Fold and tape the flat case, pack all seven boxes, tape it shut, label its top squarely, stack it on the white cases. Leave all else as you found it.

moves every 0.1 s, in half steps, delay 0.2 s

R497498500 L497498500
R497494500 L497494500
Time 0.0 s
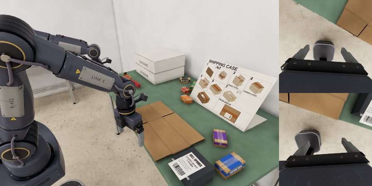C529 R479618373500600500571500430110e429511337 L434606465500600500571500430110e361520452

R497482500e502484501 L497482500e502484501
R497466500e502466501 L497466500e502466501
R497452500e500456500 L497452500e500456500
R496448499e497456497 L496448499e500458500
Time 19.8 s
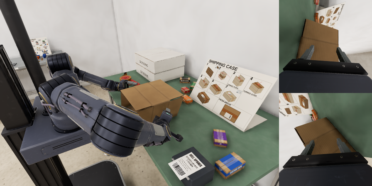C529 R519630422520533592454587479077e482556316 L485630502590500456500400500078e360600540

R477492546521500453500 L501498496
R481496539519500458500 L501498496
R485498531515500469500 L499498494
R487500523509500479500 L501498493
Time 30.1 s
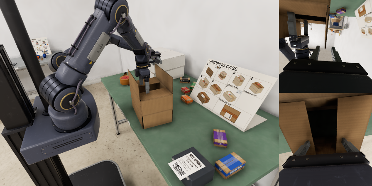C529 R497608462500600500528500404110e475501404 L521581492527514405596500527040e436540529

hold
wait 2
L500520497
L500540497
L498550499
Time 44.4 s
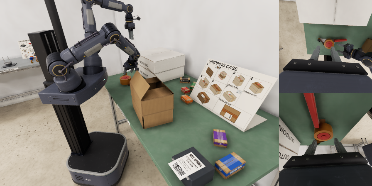C529 R464625575465581547419499442060e455531491 L478563615500600500538500407037e407481588

B500511490
hold
hold
hold
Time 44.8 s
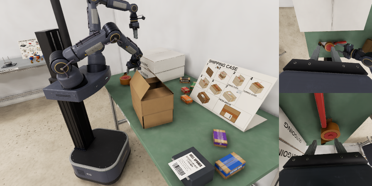C529 R470625579469581549415499447060e455531495 L486562617500600500532500405037e414481595

hold
hold
hold
hold
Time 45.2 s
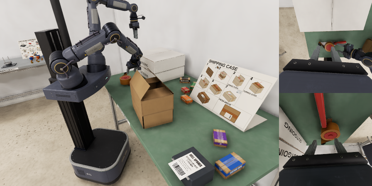C529 R469625579469581550415500447060e455531495 L486562617500600500532500405037e414481595

R498522499
R500548497
R502578494500498500500
R504594495501498498500
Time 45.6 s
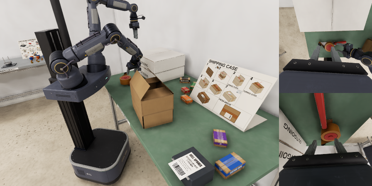C529 R470628579468581549415499447060e456532496 L486562617500600500532500405037e414481595

R501590496
R500568497
R500544497
R498528499
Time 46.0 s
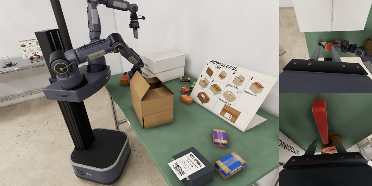C529 R470646578468581549416500446060e459546498 L486562617500600500532500405037e414481595

R498512499
hold
hold
R498498499500500500460
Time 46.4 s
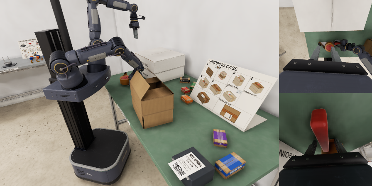C529 R470652578468581550416500446060e459552499 L486562617500600500532500405037e414481595

R498498499500500500460
R497498500500500500460
hold
R498498499500500500460
R498498499500500500463
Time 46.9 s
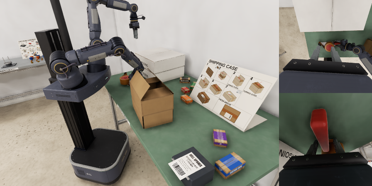C529 R470652578468581549416500446045e459552499 L486562617500600500532500405037e414481595

hold
hold
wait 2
R498474499
R498446499
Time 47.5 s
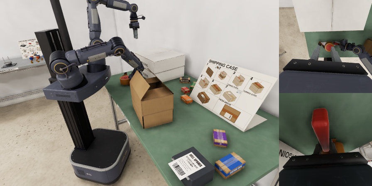C529 R470652578468581549416500446022e459552499 L486562617500600500532500405037e414481595

R497410500
R496392499
R498404499
R498430499
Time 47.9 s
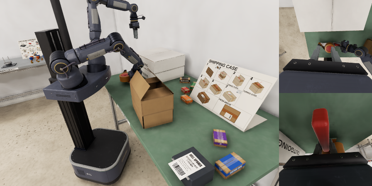C529 R470642578469582549416500446022e458543498 L486562617500600500532500405037e414481595

R496462499
R497484500
hold
hold
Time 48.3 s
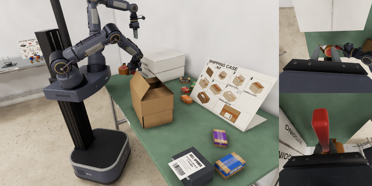C529 R471627578469582549416500446022e455532496 L486562617500600500532500405037e414481595

R501474486504496495500
R504450473506494489500e495462462
R510420459508492481500e485436446
R512404448506488477500e472422440
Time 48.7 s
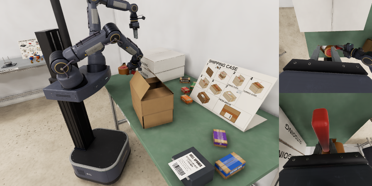C529 R471626577469582549416501445022e455530495 L486562617500600500532500405037e414481595

R513392443506488474500e461416437
R513392443506488474500e456422437
R513392443504488473500e450428438
R513394443503486474500e446436440 L498500496500498500540
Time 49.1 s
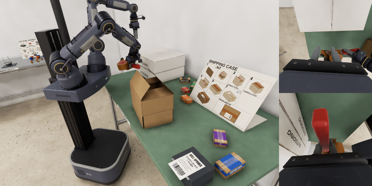C529 R474607567481584550423518439022e449514483 L486562617500600500532500405037e414481595

R514388442503486471500e442440442 L503500474497494500540
R514390442502488473500e439448445 L509502448492488501540
R513392443500488474500e438454449 L516506417487480500540
R513394443499488473500e440462453 L521510396483474502540
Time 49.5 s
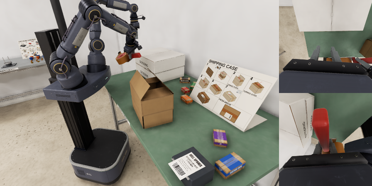C529 R477584555494586550435535432022e436499470 L487563615500600499534499406039e414481595

R514392442499488473500 L525510385482470503540
R514392442499486473500 L524510383482470503532
R516390440497486472500 L524510383479470503500
R515392437497488472500 L526510381478470505500
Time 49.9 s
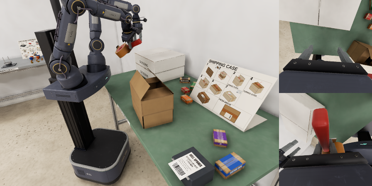C529 R480561542508587549451546426022e422489460 L491565594499599488550490414092e417482597

R517406423496488473500 L526510381479470506500
R520428407495488472500 L524508383481472508500
R523454394495488472500 L524508383481472508500
R524474383493488474500 L526508381480472509500
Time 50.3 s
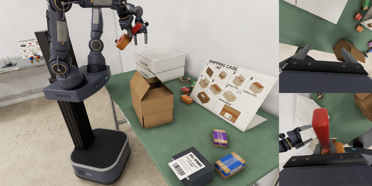C529 R484538526523585547471552419022e407484450 L497568566499596472570480432110e427484598

R524490383492488475500 L526508384481472510500
R525496378490488474500 L527508382481472510500
R524498380489488473500 L526508384480472512500
R523496381488490474500 L525508385480474512500
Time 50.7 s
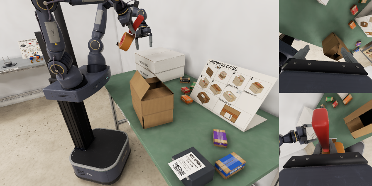C529 R489534505534583545488551415022e398484444 L502569544499592460583479448110e436487597

R524496380488490474500 L526508384480474515500
R524496383488488474500 L526508387480474515500e565530471
R524498383486490476500 L528508388480474515500e565532468
R523496381485490474500 L528508388480476515500
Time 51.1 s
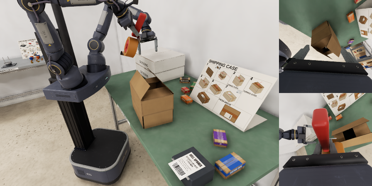C529 R495534478547578541505544410022e390484440 L508572519499585448593482469110e450491592

R524496380485490474500 L527508385480476517500
R524496377482490475500 L528508388480478517500
R523496381482492475500 L521504411484482513500
R523496384482492475500 L514502439488486508500
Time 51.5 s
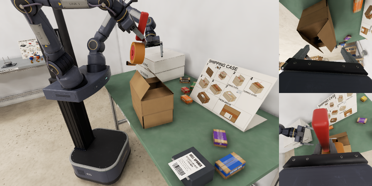C529 R500534452559572536519531407022e388485436 L513574494498577436599492488110e463498583

R523496381481492476500 L507500469493492505500
R522494389482492478500 L504500493
R518494406484494482500
R512496435487496487500
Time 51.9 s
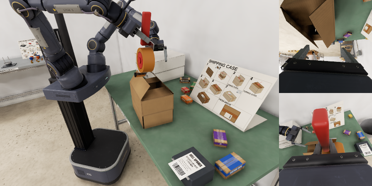C529 R506534427569565531530514406022e390489430 L517575479499571430600500499110e469503575

R506496468494498492500
hold
R496496505498500499500
hold
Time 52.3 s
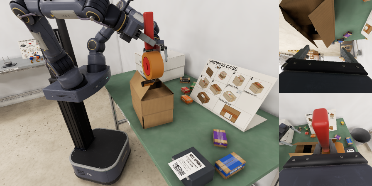C529 R509533411575560528534502406022e393493425 L517575479499571430600500499110e469503575

hold
R499496502498500499500
hold
L499498504
L499498507
hold
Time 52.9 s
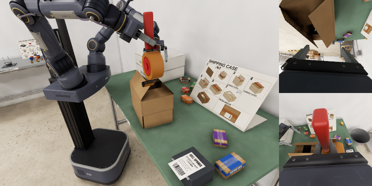C529 R509533411575560528534501406022e392492425 L517575479499571430600500499110e469503575

hold
hold
L497498503 B495503497
B484509491
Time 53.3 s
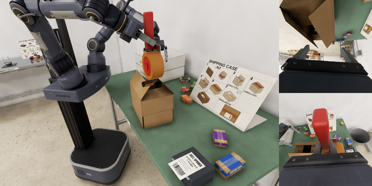C529 R509533411575560528534501406022e392492425 L517575480499571430600500499110e469503576

B471516485
B463521481
R492492506498502499500 B463521481
B472515485
